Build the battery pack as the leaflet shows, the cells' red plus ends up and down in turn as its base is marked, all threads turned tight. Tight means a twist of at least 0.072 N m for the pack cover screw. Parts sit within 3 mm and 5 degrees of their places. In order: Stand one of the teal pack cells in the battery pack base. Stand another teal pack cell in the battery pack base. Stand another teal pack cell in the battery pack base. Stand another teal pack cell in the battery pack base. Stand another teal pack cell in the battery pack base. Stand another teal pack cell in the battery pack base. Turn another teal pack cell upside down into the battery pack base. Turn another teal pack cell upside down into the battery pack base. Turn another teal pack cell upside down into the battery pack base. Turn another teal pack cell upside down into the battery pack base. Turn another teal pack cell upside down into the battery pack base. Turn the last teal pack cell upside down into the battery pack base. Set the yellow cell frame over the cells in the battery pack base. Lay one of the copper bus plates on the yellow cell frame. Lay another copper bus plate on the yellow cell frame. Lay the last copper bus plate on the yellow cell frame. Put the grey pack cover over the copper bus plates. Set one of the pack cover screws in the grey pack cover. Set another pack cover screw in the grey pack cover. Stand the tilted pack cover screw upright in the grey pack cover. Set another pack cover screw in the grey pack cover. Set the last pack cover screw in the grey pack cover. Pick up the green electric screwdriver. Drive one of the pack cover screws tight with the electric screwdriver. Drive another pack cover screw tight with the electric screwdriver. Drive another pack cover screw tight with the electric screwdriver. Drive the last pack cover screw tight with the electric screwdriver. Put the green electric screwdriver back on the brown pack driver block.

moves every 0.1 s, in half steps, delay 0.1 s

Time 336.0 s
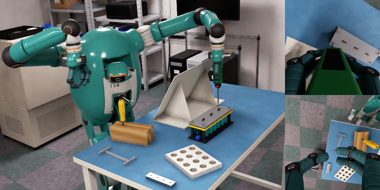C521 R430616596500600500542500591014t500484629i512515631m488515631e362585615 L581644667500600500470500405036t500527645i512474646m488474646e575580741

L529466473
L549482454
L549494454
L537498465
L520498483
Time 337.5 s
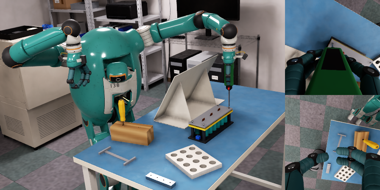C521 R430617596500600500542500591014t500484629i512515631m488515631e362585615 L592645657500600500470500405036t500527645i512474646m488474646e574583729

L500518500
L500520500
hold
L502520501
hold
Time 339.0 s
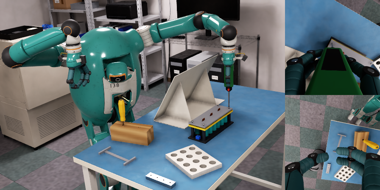C521 R429617596500600500542500591014t500484629i512515631m488515631e362585615 L592646657501600500470500405036t500527645i512474646m488474646e574584729

L502518501
hold
hold
hold
hold
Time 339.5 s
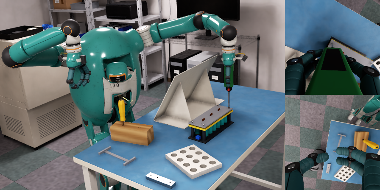C521 R429617596500600500542500591014t500484629i512515631m488515631e362585615 L592646657501600500470500405036t500527645i512474646m488474646e574584729

L501518502
hold
hold
hold
hold
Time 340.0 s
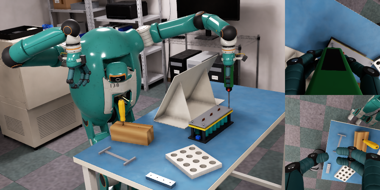C521 R429617596500600500542500591014t500484629i512515631m488515631e362585615 L592647657501600500470500405036t500527645i512474646m488474646e574584729

hold
hold
hold
L502516501
hold
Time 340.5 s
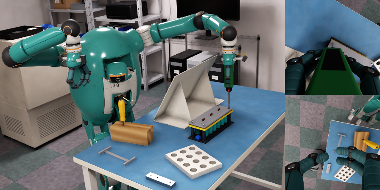C521 R430617596500600500542500591014t500484629i512515631m488515631e362585615 L592647657501600500470500405036t500527645i512474646m488474646e574584729

hold
hold
hold
hold
hold
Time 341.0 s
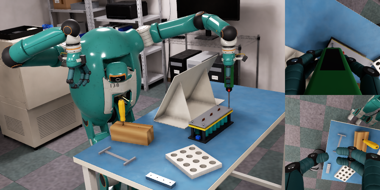C521 R429617596500600500542500591014t500484629i512515631m488515631e362585615 L592647657500600500471500404036t500527645i512473646m488474646e574584729

hold
hold
hold
hold
hold
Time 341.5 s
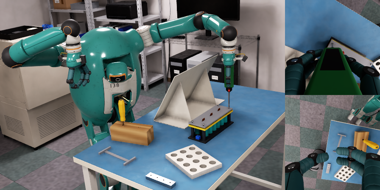C521 R429617596500600500542500591014t500484629i512515631m488515631e362585615 L592647657500600500472500404036t500527645i512473646m488474646e574584729

L499516502502502501500
L499512502502496501500
L499506502500492500500
L500502500500488500500
L502496501502486501500
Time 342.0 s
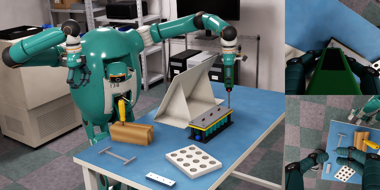C521 R430617596500600500542500591014t500484629i512515631m488515631e362585615 L592647657501600500478500402036t500527645i512474646m488474646e574584729

L500490500
L500486500500498500500
L499488502
hold
hold
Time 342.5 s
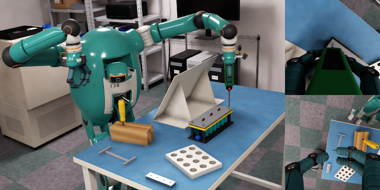C521 R430616596500600500542500591014t500484629i512515631m488515631e362585615 L592644657500600500483500401036t500527645i512474646m488474646e574583729

hold
L499482498
L493466494
L473468471
L451482446
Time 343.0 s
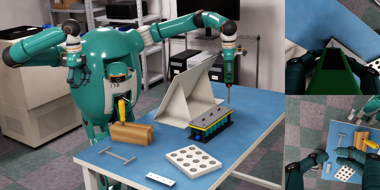C521 R430616596500600500542500591014t500484629i512515631m488515631e362585615 L590639655500600500483500401036t500527645i512474646m488474646e573581727

L439492430
L437498430
L435502429
L435500429e463498433
L435500429e459498434
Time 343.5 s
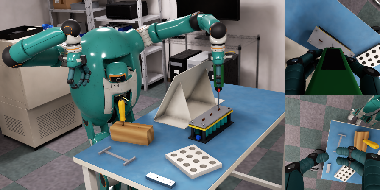C521 R430616596500600500542500591014t500484629i512515631m488515631e362585615 L574639637500600501483501401036t500527645i512474646m488474646e567582713

L435500429e455504433
L435500429e449508431
L440498435e446508436
L453500449e453508449
L468500466e466506467
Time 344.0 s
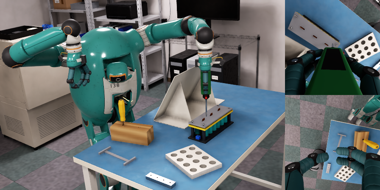C521 R430616596500600500542500591014t500484629i512515631m488515631e362585615 L557639619500600501483501401036t500527645i512474646m488474646e554583694

L484500483e482502484
hold
L500500500
L500500500
L500500500
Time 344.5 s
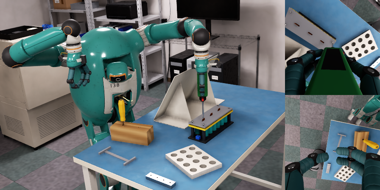C521 R430617596500600500542500591014t500484629i512515631m488515631e362585615 L555639615500600501483501401036t500527645i512474646m488474646e549583689

L500510500
L502522501
L502526501
L500522500
L500518500498500499500
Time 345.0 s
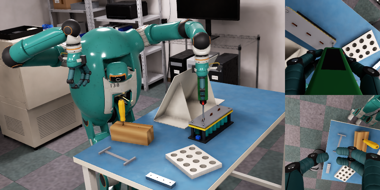C521 R430617596500600500542500591014t500484629i512515631m488515631e362585615 L555644615500600501483501401036t500527645i512474646m488474646e550585690

L500518500
L500516500
L500520500
L500522500
L502522501
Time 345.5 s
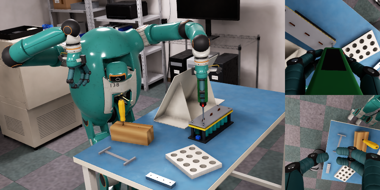C521 R429617596500600500542500591014t500484629i512515631m488515631e362585615 L555646615501600499483499401036t500527645i512474646m488474646e551587690

hold
L502522499
hold
hold
hold
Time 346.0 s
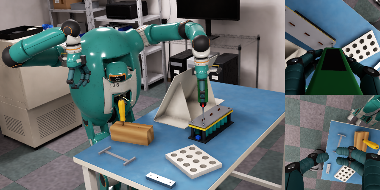C521 R429617596500600500542500591014t500484629i512515631m488515631e362585615 L555646615501600499483500401036t500527645i512474646m488474646e550587690

hold
hold
hold
hold
L502520501
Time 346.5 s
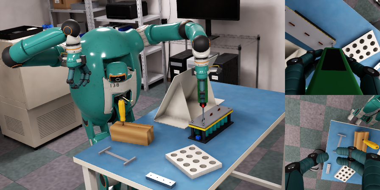C521 R430617596500600500542500591014t500484629i512515631m488515631e362585615 L555646615501600500483500401036t500527645i512474646m488474646e551587690

hold
hold
L502520501
hold
hold
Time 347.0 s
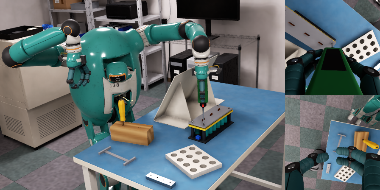C521 R430617596500600500542500591014t500484629i512515631m488515631e362585615 L555646615501600499483500401036t500527645i512474646m488474646e551587690

hold
hold
L502520501
hold
hold
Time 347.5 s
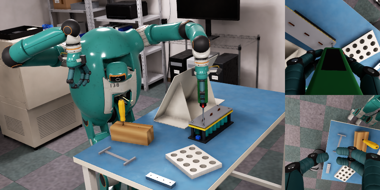C521 R430616596500600500542500591014t500484629i512515631m488515631e362585615 L555647615501600499483499401036t500527645i512474646m488474646e551587690

hold
hold
hold
hold
hold
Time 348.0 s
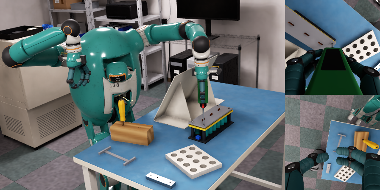C521 R430617596500600500542500591014t500484629i512515631m488515631e362585615 L555647615501600499484499401036t500527645i512474646m488474646e551587690

L500518500
hold
hold
hold
hold
hold
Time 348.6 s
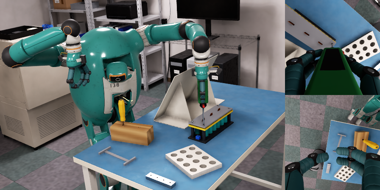C521 R430616596500600500542500591014t500484629i512515631m488515631e362585615 L555647615501600499486499401036t500527645i512473646m488474646e551587690

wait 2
L502520501
hold
L500520500502504501500
hold
L500518500502502501500
L502514501502496501500
L502510501502490501500
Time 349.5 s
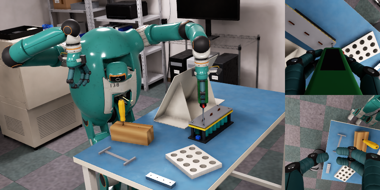C521 R430617596500600500542500591014t500484629i512515631m488515631e362585615 L555647615500600499486500401036t500527645i512473646m488474646e551587690

L500504500500488500500
L500500500500488500500
L500492500500492500500
L500488500500496500500
L500488500
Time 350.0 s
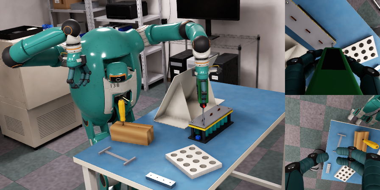C521 R430616596500600500542500591014t500484629i512515631m488515631e362585615 L555646615500600500497500400036t500527645i512474646m488474646e551587690

L499496502
hold
hold
hold
hold
L499482502
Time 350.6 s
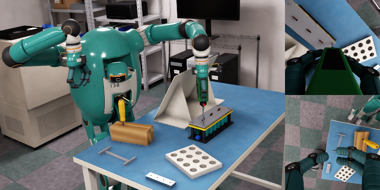C521 R430616596500600500542500591014t500484629i512515631m488515631e362585615 L555645615501600500497500400036t500527645i512474646m488474646e551586690

L494464507
L470466525
L449484546
L449492546
L463496533
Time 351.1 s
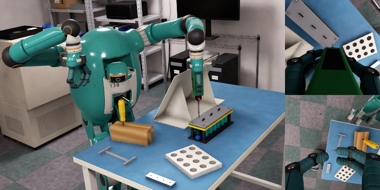C521 R430616596500600500542500591014t500484629i512515631m488515631e362585615 L549639621501600500497500400036t500527645i512474646m488474646e554581695

L480500517
L494500507
hold
hold
L500512500
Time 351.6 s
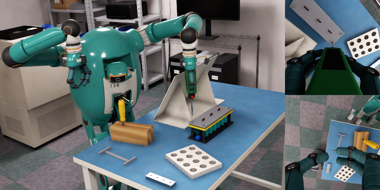C521 R430617596500600500542500591014t500484629i512515631m488515631e362585615 L544639625501600500497500400036t500527645i512474646m488474646e557579699

L498524499
L498528499
L500524500
L500520500
L500518500
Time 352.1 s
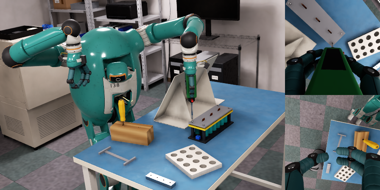C521 R430617596500600500542500591014t500484629i512515631m488515631e362585615 L544644625500600500497500400036t500527645i512474646m488474646e557581699

L500516500
L500520500
L500520500
L502520501
hold
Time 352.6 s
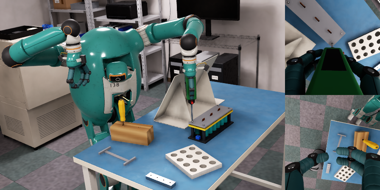C521 R429617596500600500542500591014t500484629i512515631m488515631e362585615 L543646625501600499497499400036t500527645i512474646m488474646e557582698

L502520501
hold
L502520501
hold
hold
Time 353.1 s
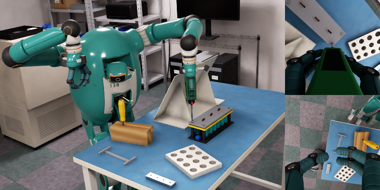C521 R430617596500600500542500591014t500484629i512515631m488515631e362585615 L543646625501600500497500400036t500527645i512474646m488474646e558583698

L502520501
hold
hold
hold
hold
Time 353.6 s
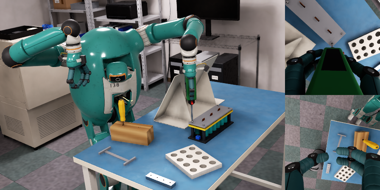C521 R430617596500600500542500591014t500484629i512515631m488515631e362585615 L543646625501600500497500400036t500527645i512474646m488474646e558583698

hold
hold
hold
hold
L502518501
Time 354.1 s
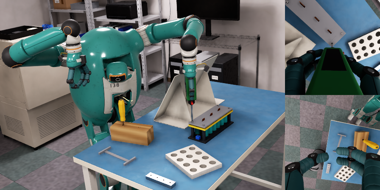C521 R430617596500600500542500591014t500484629i512515631m488515631e362585615 L543647625501600500497500400036t500527645i512474646m488474646e558583698

hold
hold
hold
hold
hold
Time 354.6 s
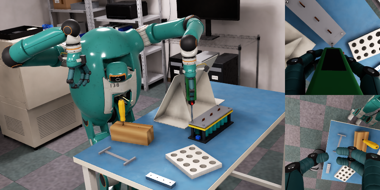C521 R430617596500600500542500591014t500484629i512515631m488515631e362585615 L543647625501600500497500400036t500527645i512474646m488474646e558583698

hold
L502516501
hold
L502516501
hold
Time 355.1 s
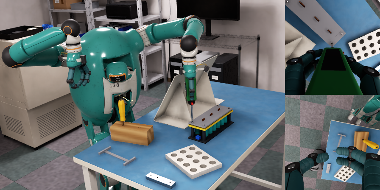C521 R430616596500600500542500591014t500484629i512515631m488515631e362585615 L543647625501600500498500400036t500527645i512474646m488474646e558583698

hold
hold
L502518501
hold
hold
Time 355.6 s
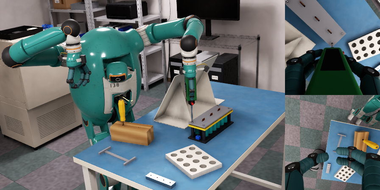C521 R429616596500600500542500591014t500484629i512515631m488515631e362585615 L543647625501600499499499400036t500527645i512473646m488474646e558583698

hold
hold
hold
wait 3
L502518501502502501500
L502512501500496500500
